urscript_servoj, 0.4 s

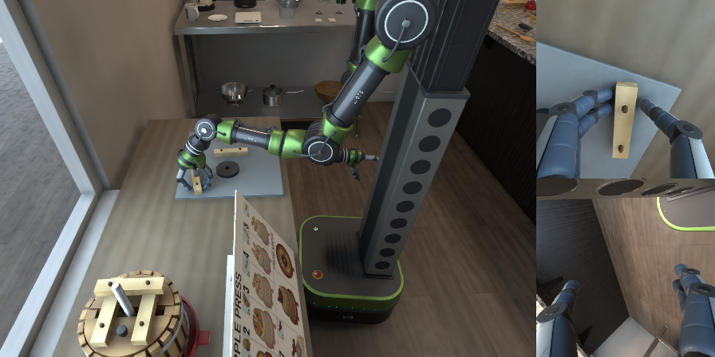R joints -10 -8 28 7 -109 10, -73 -236 588, -75 -13 -64, 65 -7 -75, 126, tips 0 -75 146, 12 74 147, -12 74 147. L joints -10 15 81 -21 -61 -146, 620 165 810, 0 0 -100, 94 34 0, 37, tips 0 28 146, 12 -27 147, -12 -26 147. Torso joints 647. Base. Camera 310 998 1604, 6 -74 -67, -100 -7 0
servoj([-0.1694, -0.1464, 0.4890, 0.1173, -1.9014, 0.1790]) # right
rq_move(0) # right
set_thumb([0.000, -0.075, 0.146]) # right
set_index([0.012, 0.074, 0.147]) # right
set_middle([-0.012, 0.074, 0.147]) # right
servoj([-0.1660, 0.2652, 1.4063, -0.3627, -1.0675, -2.5560]) # left
rq_move(180) # left
set_thumb([0.000, 0.028, 0.146]) # left
set_index([0.012, -0.027, 0.147]) # left
set_middle([-0.012, -0.026, 0.147]) # left
set_torso([0.647])
set_base([0.000, 0.000, 0.0000])

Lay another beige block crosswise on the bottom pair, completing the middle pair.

servoj([-0.1640, 0.2684, 1.4022, -0.3616, -1.0659, -2.5577]) # left
rq_move(200) # left
set_thumb([0.000, 0.022, 0.146]) # left
set_index([0.012, -0.021, 0.147]) # left
set_middle([-0.012, -0.021, 0.147]) # left
set_base([0.000, 0.000, 0.0003])
